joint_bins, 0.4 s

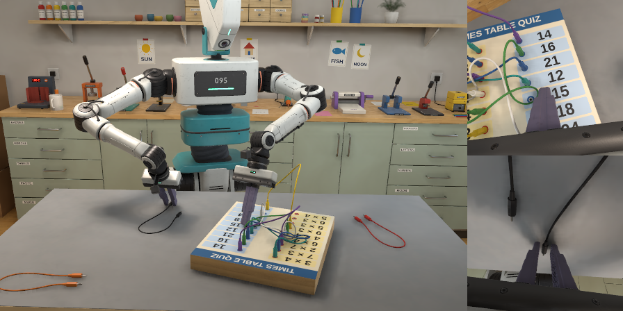R joints 61 57 -89 104 -79 82 69, 281 -224 17, -49 24 -84, -43 -90 0, 21. L joints 85 12 -107 73 -103 45 28, 600 -32 66, 36 -31 -88, -66 -76 0, 0. Torso joints 377. Base. Camera 1744 -385 660, -92 25 -30, 26 97 1

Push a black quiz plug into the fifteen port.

128 128 128 128 128 128 128 0 126 136 131 119 138 126 107 0 128 128 128 128
